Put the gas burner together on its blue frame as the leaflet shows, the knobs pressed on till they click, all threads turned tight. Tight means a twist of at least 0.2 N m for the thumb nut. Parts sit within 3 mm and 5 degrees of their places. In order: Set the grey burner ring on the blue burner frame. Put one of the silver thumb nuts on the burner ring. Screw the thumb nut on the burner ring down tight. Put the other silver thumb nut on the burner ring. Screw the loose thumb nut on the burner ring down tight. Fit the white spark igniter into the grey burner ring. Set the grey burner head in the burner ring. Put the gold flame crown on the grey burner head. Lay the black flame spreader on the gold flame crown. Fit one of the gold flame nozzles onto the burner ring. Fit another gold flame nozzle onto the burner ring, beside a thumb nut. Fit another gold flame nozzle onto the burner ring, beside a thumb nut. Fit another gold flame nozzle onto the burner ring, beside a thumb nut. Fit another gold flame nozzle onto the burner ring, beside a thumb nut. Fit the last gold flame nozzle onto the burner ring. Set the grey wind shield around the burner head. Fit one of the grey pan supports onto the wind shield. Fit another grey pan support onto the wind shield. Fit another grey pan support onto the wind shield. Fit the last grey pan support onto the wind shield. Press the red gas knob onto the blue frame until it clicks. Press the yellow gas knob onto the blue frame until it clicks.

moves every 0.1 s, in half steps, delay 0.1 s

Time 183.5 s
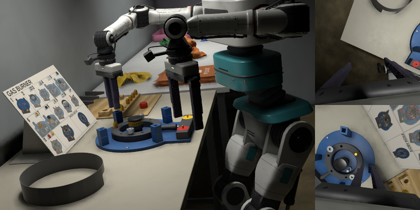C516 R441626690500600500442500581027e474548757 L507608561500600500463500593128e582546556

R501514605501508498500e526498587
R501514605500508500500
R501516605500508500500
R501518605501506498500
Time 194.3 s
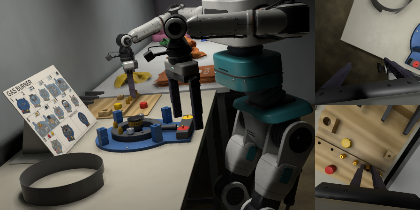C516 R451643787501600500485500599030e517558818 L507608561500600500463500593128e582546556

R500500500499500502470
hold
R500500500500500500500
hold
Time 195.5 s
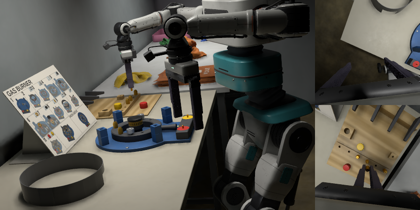C516 R452628774500600500485500599016e515556816 L507608561500600500463500593128e582546556

R502498394e442482462
R503500395e442484458
R504500393e439484450
R502500392e439480444
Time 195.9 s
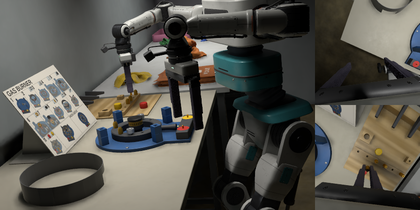C516 R452628748500600500485500599016e499551805 L507608561500600500463500593128e582546556

R502500394
R502500394
R502500394
R502500394
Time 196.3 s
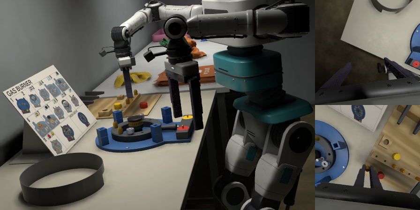C516 R453628727500600500485500599016e490548794 L507608561500600500463500593128e582546556

R502500394
R503500395
R501500396e465494413
R501502396e471494409
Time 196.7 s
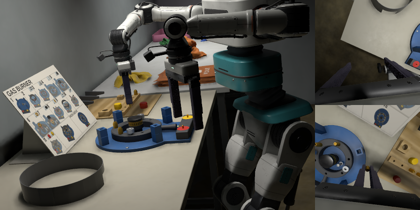C516 R454628704500600500485500599016e479547776 L507608561500600500463500593128e582546556

R503508401e477498410
R501516426e485508433
R500520454
R500514478
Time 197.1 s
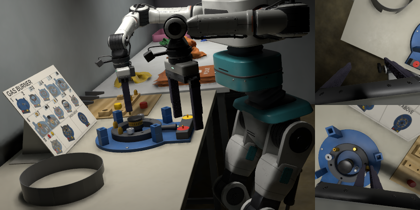C516 R454631686500600501485500599016e474547757 L507608561500600500463500593128e582546556

hold
hold
R499500502
hold
hold
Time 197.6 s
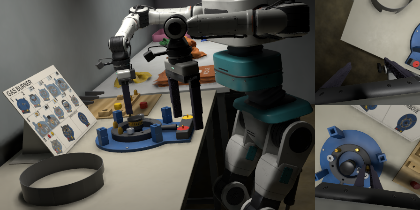C516 R454632684500600500485500599016e474548755 L507608561500600500463500593128e582546556

R499510502
R497522503501500498500
R497524503
R500522500
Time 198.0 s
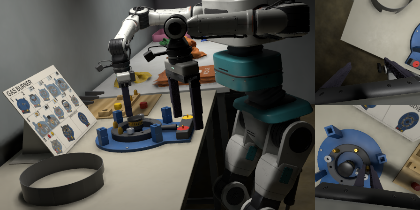C516 R454635685501600500485500599016e474550755 L507608561500600500463500593128e582546556

R501520498
R500520500
R500514500
hold
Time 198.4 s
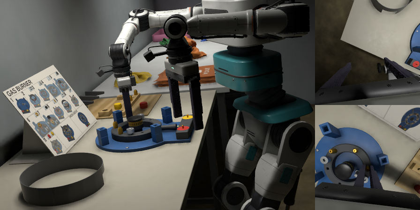C516 R454639684501600500485500599016e473552754 L507608561500600500463500593128e582546556

hold
R500502500500500500511
hold
hold
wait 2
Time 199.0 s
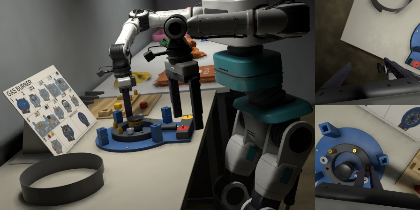C516 R454639684501600500485500599026e473552754 L507608561500600500463500593128e582546556

hold
R500486500
R500464500
R499446517
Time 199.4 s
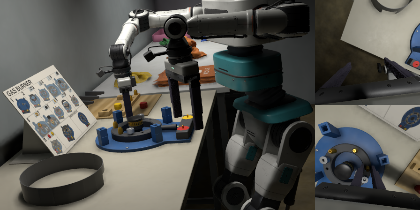C516 R454638684501600500485500599027e473552754 L507608561500600500463500593128e582546556

R496440546500496500500
R493452573500494500503
R491476592500494500500
R490496600500494500500
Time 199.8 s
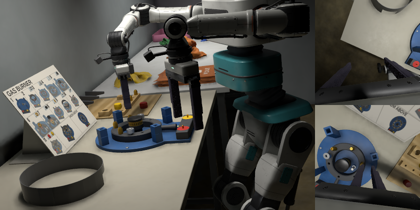C516 R453627693500600500483500599027e476546764 L507608561500600500463500593128e582546556

R491506603501494498500
R491512603501494498500e536502578
R489514602502494501500
R490514600502494501500
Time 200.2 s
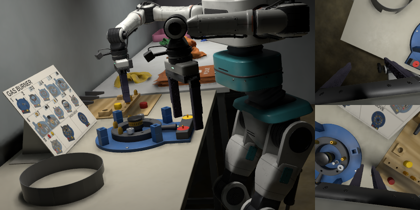C516 R451628715501600499478501598030e482547783 L507608561500600500463500593128e582546556

R492516601500494500500
R492518601500494500500
R489518602502492501500
R490518600503492499500
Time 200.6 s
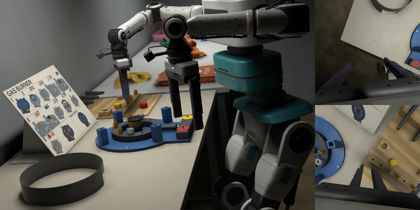C516 R449631737500600499474501597030e492550798 L507608561500600500463500593128e582546556

R491516598503494499500
R491514587500496500500
R494510565500496500500
R496506540
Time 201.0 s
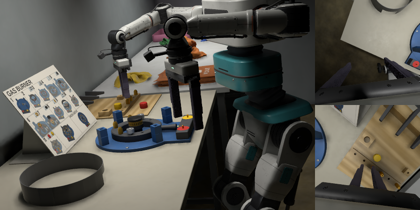C516 R446634758500600499469501595030e502554808 L507608561500600500463500593128e582546556

hold
hold
R500500500
R500500500
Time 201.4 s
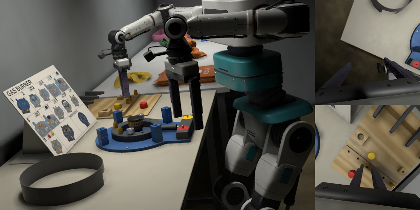C516 R446635763500600500468500595030e504554809 L507608561500600500463500593128e582546556

R501510498
R503526497
R503536497
R503534499e497500497
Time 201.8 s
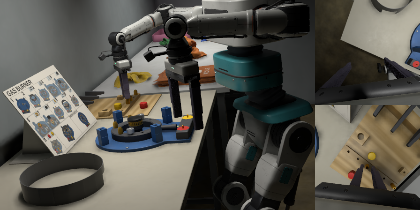C516 R446638763500600500468500595030e503555809 L507608561500600500463500593128e582546556

R500524500
R498510499
R500504500
hold
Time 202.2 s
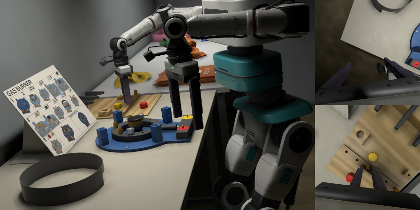C516 R446643763500600500468500595030e502555808 L507608561500600500463500593128e582546556

R500500500499500502470
hold
R500500500500500500500
hold
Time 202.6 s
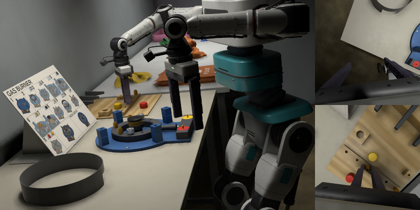C516 R446643763500600500468500595017e503555809 L507608561500600500463500593128e582546556

hold
hold
R501484498
R501458498
R503438482
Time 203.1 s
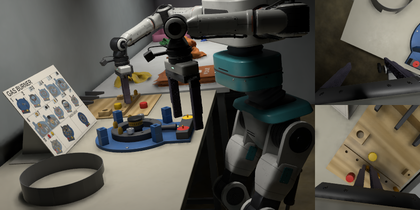C516 R446642763500600500468500595016e503555809 L507608561500600500463500593128e582546556

R508428451
R513438423
R516462400e454478459
R518484390e448478449
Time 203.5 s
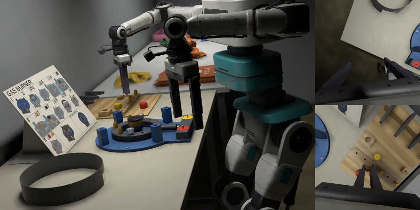C516 R448628753499600500468500595016e501552807 L507608561500600500463500593128e582546556

R519492389e445480440
R519492389e449480437
R519492389
R517492388
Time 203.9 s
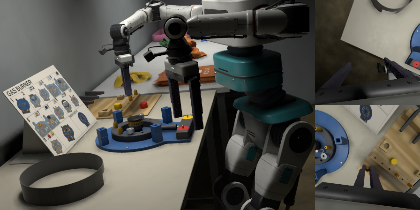C516 R452625730500600501468499595016e489547794 L507608561500600500463500593128e582546556

R517492388
R519492389
R519492389
R519492389
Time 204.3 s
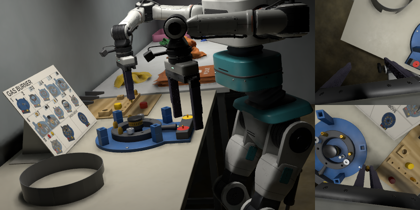C516 R457624705500600500468500595016e479545776 L507608561500600500463500593128e582546556

R519492389e479488402
R519492389
R517490390
R518492390
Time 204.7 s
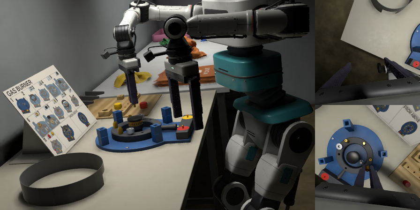C516 R461622681500600500468500595016e475543754 L507608561500600500463500593128e582546556

R517492388
R518506392
R516530400
R512548427
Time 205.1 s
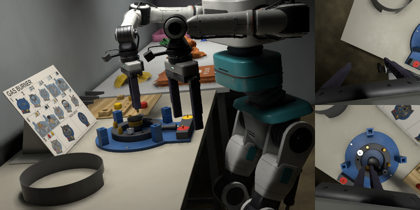C516 R465621657500600501468499595016e476544730 L507608561500600500463500593128e582546556

R505554463
R498542488
R499522497
hold
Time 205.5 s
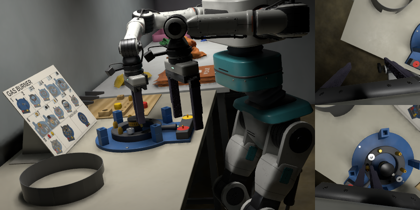C516 R467631646500600500468500595016e478551720 L507608561500600500464500593128e582546556

hold
hold
hold
R498510504
R497520503501500498500
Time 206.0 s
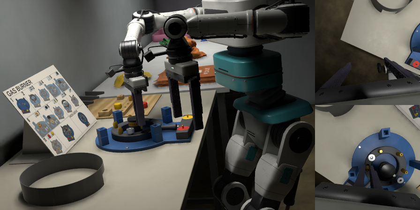C516 R467632646500600500468500595016e478551720 L507608561500600500463500593128e582546556

R497522501
R500520500
R502520501
R500520500
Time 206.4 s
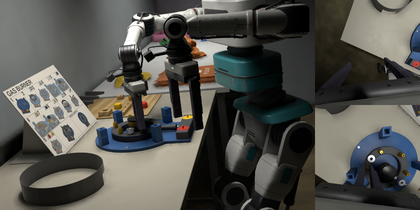C516 R467636647501600500468500595016e478554719 L507608561500600500463500593128e582546556

R499514502
hold
hold
R500500500500500500511
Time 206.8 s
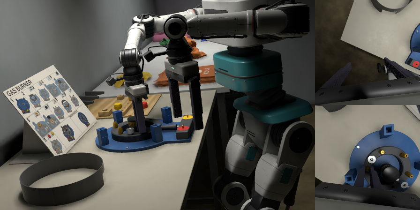C516 R467639647500600500468500595016e478555719 L507608561500600500463500593128e582546556

hold
hold
hold
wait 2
R500496500
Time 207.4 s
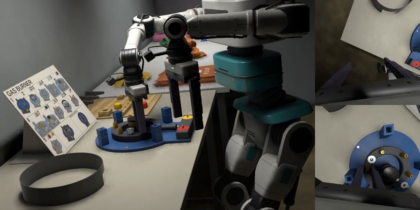C516 R467639647501600500468500595027e478555719 L507608561500600500463500593128e582546556

R500474500
R500450504
R498432525500502500500
R495428552500504500500
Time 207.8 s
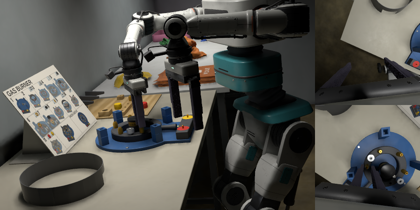C516 R467632648500600500468500595027e478552720 L507608561500600500463500593128e582546556

R494452580500504500500
R494484600501506498500
R491504607501508498500e490486600
R491510609503508499500
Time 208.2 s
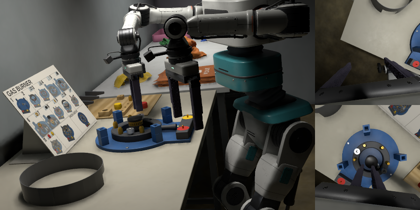C516 R465624669500600499473501596027e474544743 L507608561500600500463500593128e582546556

R492510610503506499500
R492510610501506498500
R491510609500508500500
R491510609502508501500
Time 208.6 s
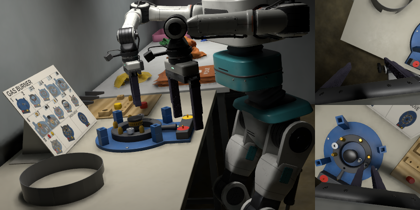C516 R463626690500600499477501597027e475544760 L507608561500600500463500593128e582546556

R491510607503506499500
R493510608501506498500
R492510610500508500500e547504589
R492508610502508501500
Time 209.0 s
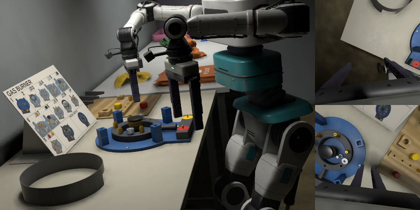C516 R461628713500600499483501598027e482547782 L507608561500600500463500593128e582546556

R491508607503506499500
R491510607503506499500
R491510609503508499500
R491510609500508500500
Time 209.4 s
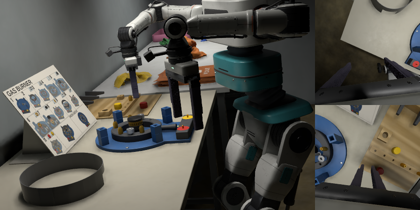C516 R459630737500600500488500599027e494549800 L507608561500600500463500593128e582546556

R491510609500508500500
R493510608502508501500
R491508607502506501500
R491508609502506501500
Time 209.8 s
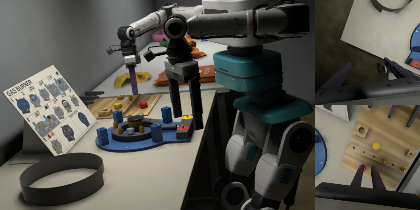C516 R457632760500600499494501600027e508554812 L507608561500600500463500593128e582546556

R491510609503508499500
R491510607503508499500
R491508607500506500500
R491508603500506500500
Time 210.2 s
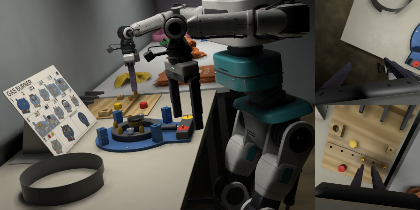C516 R455634784500600500499500600027e519557818 L507608561500600500463500593128e582546556

R493506582502506501500
R495504557
R496502529502502501500
R498502510
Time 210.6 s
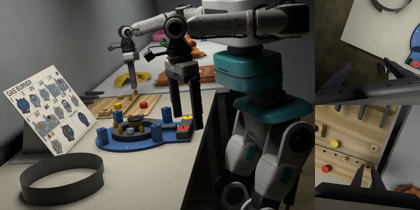C516 R453635800500600500502500600027e525559821 L507608561500600500463500593128e582546556

hold
hold
R503516497
R505532493
R504538495
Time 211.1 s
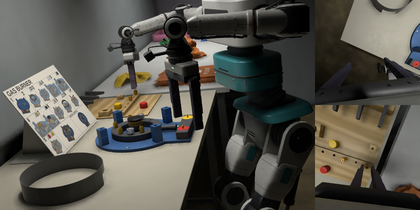C516 R453636800500600500503500600027e525559821 L507608561500600500463500593128e582546556

R501532498
R500518500
hold
hold
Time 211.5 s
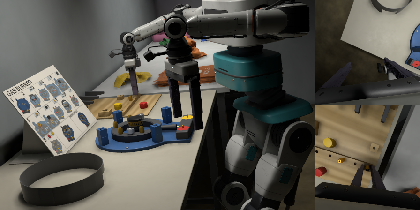C516 R454643800500600500503500600027e524559820 L507608561500600500463500593128e582546556

R500500500500500500473
hold
hold
hold
hold
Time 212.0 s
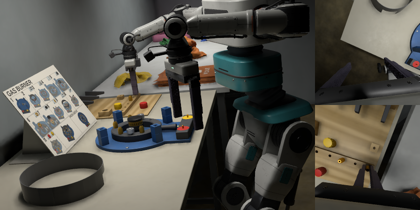C516 R454643800500600500503500600016e524559820 L507608561500600500463500593128e582546556

hold
R500496500
R501474498
R501450494
R504436469
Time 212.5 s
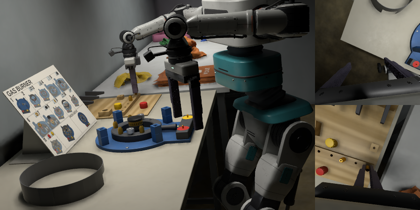C516 R454639799500600500503500600016e524559820 L507608561500600500463500593128e582546556

R511436439
R513458412
R515484398
R518500392
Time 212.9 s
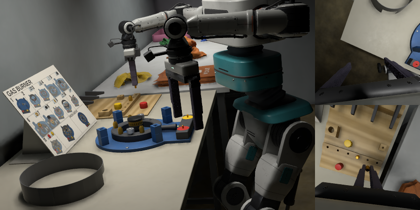C516 R456628785500600501503499600016e524558820 L507608561500600500463500593128e582546556

R518504392e458486482
R516504392e449480476 Le499494502
R516504392e443478469
R516502392e440482463
